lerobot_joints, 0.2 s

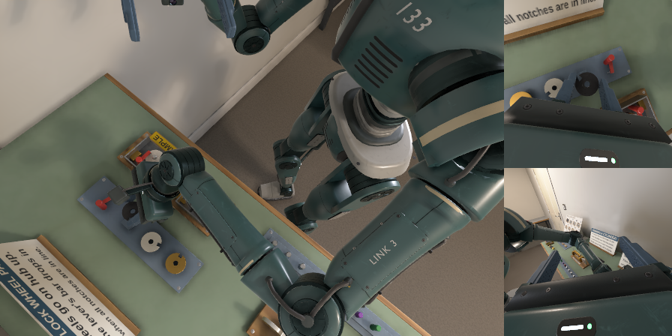R joints 40 -5 -6 110 86 -94 145, 410 26 438, -10 99 -9, 99 11 9, 110. L joints 55 34 -77 96 -153 73 75, 555 151 74, 57 7 -82, 14 -99 1, 43. Torso joints 506. Base. Camera 412 350 745, -17 -36 -92, -98 16 12
{"right_j1.pos": 40.0, "right_j2.pos": -4.9, "right_j3.pos": -5.6, "right_j4.pos": 109.7, "right_j5.pos": 85.7, "right_j6.pos": -93.8, "right_j7.pos": 144.5, "right_grip.pos": 100, "left_j1.pos": 54.8, "left_j2.pos": 33.8, "left_j3.pos": -77.4, "left_j4.pos": 95.8, "left_j5.pos": -153.4, "left_j6.pos": 73.1, "left_j7.pos": 75.0, "left_grip.pos": 39, "t1.pos": 506.2, "forward.pos": 0.0, "left.pos": 0.0, "turn_left.pos": 0.0}

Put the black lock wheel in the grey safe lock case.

{"right_j1.pos": 40.0, "right_j2.pos": -4.9, "right_j3.pos": -5.6, "right_j4.pos": 109.7, "right_j5.pos": 85.6, "right_j6.pos": -93.8, "right_j7.pos": 144.5, "right_grip.pos": 100, "left_j1.pos": 54.5, "left_j2.pos": 38.3, "left_j3.pos": -78.7, "left_j4.pos": 100.0, "left_j5.pos": -151.3, "left_j6.pos": 66.9, "left_j7.pos": 67.3, "left_grip.pos": 30, "t1.pos": 506.4, "forward.pos": 0.0, "left.pos": -0.2, "turn_left.pos": 0.0}
